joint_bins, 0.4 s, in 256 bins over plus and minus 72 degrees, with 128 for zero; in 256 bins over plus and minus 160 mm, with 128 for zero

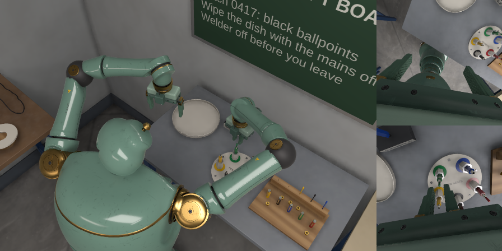R joints -54 136 50 98 132 -82 90, 507 -273 1005, 1 1 -100, -39 -92 -1, 20. L joints 129 11 -92 89 -98 117 -140, 412 -1 1201, 0 0 -100, 0 -100 0, 110. Torso joints 327. Base. Camera -318 -401 2166, 56 24 -79, 36 -93 -3

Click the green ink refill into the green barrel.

128 128 128 128 129 127 127 47 128 128 128 128 128 128 128 255 128 128 128 128
